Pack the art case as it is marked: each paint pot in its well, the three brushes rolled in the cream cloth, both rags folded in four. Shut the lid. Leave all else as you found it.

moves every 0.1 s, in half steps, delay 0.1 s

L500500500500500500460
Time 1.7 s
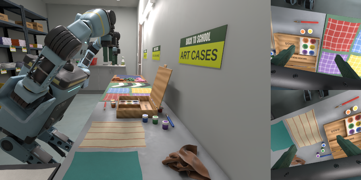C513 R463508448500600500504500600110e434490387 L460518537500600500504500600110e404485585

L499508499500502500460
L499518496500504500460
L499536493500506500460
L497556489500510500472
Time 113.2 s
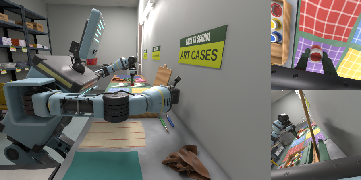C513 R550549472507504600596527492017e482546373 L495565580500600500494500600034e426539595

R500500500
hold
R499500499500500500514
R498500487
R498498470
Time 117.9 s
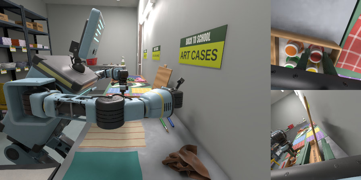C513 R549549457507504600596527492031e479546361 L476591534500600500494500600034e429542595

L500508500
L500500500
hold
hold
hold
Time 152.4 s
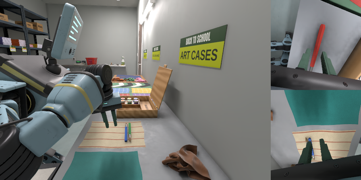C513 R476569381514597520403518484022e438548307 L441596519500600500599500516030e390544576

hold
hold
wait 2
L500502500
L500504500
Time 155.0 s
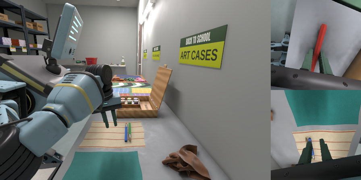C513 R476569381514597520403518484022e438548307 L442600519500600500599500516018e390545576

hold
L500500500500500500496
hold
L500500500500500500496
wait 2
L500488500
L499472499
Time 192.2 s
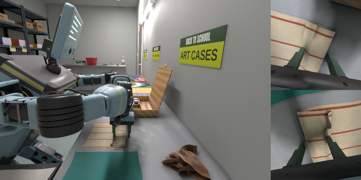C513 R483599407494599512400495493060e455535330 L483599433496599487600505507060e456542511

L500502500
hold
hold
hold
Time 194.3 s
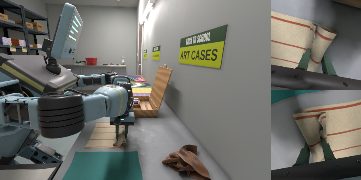C513 R483599407494599512400495493031e455535330 L483599433496599487600505507029e456543511

hold
R500500500500500500496 L500500500500500500496
hold
R500500500500500500496 L500500500500500500496
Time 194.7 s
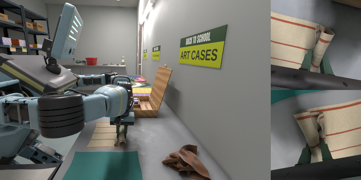C513 R483599407494599512400495493024e455535330 L483599433496599487600505507021e456543511

hold
R500502500500500500496 L500502500500500500496
hold
R499504499500500500496
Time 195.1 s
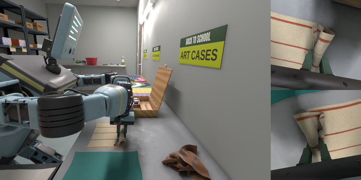C513 R483599407494599512400495493020e455535330 L483599433496599487600505507018e456543511

hold
hold
L500502500
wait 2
R500502500500500497500 L501500501501500496500
R503498500501500493500 L503498500503500491500
R506496500501498484506 L507494501503500486500
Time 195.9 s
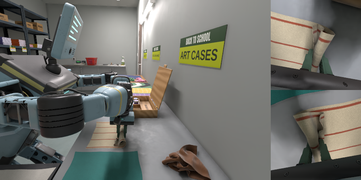C513 R483599407495599512400496494019e455535330 L483599433497599487600504507018e456542511

R510494501501498479500 L510492501503500480500
R511494503503500477506 L513494501501500476496
R513496501501500476500 L514496500500500475500
R513498501501500476506 L514496500503500475506
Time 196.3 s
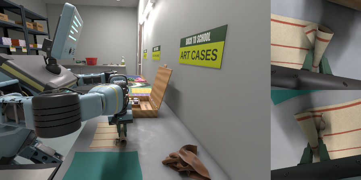C513 R485597407509599513401510493016e453533328 L485598433511599489599490506016e456540512

R513496501503500475500e491488489 L514496500503500475500
R513496501503498475500 L513496498500500475500e497482503
R513496501501498476500 L513496501500500475500
R516496501501500476500 L516496501503500475500
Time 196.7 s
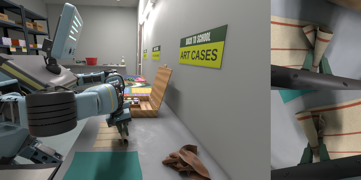C513 R488597407528595514405529493016e452532326 L488597433530595490595471506016e455537513

R516496501503500475500 L516498501503500475500
R514498500503500475500 L514498500501500476500
R513498501501500476500 L516498501501500476500
R516498501500500475500 L516498501503500475500
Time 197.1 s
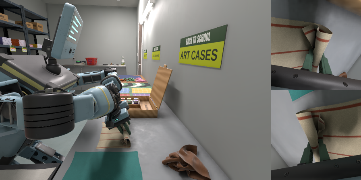C513 R491596407546588516412547494016e451533324 L491596433547588491588453506016e455535513

R516498501501500473500 L516498501501500473500
R514496500503500475500 L514496500501500473500
R513496501501500476500 L514496500501500476500
R513498501501500476500 L513496501501500476500
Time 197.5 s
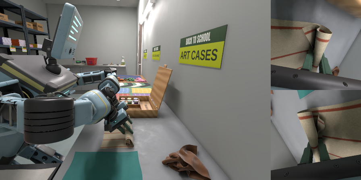C513 R495595408563575517424565495016e452536324 L495596433566575492575435505016e456536512

R511498503503500477500e501510501 L513496501503500477500e503498489
R508496500501500484500 L508496500501500484500e501498490
R506496500500500489500 L506498500500500489500
hold
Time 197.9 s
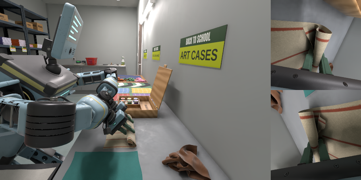C513 R497595408573566517434575496016e452537324 L497595433575566493566425504016e456536511

hold
hold
R500500500500500500510 L500498500500500500510
R500498500500500500509 L501498501500500500509
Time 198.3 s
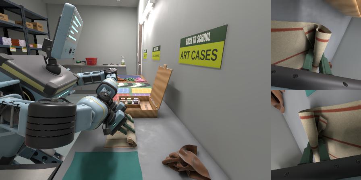C513 R498595408575564517436576496016e452538324 L497595433577564493564423504016e456536511

L501498501
R500496500 L501496501
R500496500
L500498500
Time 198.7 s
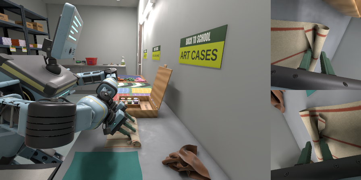C513 R498594408575564517436576496025e452538324 L497594434577564493564423504025e456536511

hold
hold
R497500500 L499500499
R494500500 L493500499500500503500
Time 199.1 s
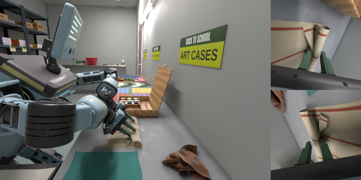C513 R498594408575564517436576496025e452538324 L497594434577564493564423504025e456536511

R490500499500498503500 L487500499499500504500
R484500499500498506500 L484500499499498504500
R483500497500500506500 L482500499500498506500
R482500496499500504512 L480500497500500506512
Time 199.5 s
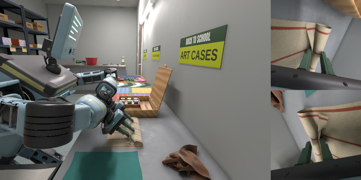C513 R495594408573566518434575495025e452537323 L495594433575566493566425505025e456536511

R479500499500500506500 L482500499499500507500
R477498500499500507500 L479500499500500508500
R479498499499500507500 L477498497500500508500e499488499
R477498500500500508500 L477496497499500507500
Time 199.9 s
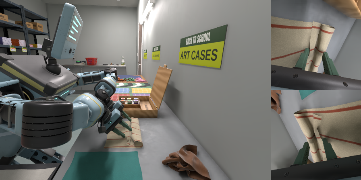C513 R491594407570569517431572495037e451536323 L491594433572570493570429505037e456535511

R476498499500500508500 L476498499500500508500
R477498497500500508533 L477500500500500508533
R479494499500500511500 L479494499499500510500
R479490499499500513500 L477490497499500513500
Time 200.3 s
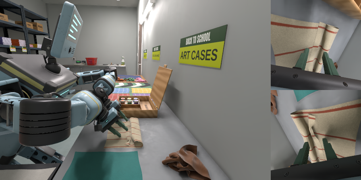C513 R486593407566573517427568495042e450535322 L485593433567574493574433505044e455534511

R482482499499500518500 L482484499500500520500
R484478499497500525500 L486478500499500527500
R494478500497500528500 L494478500497500528500
R504484501499500530500 L503484500499500530500
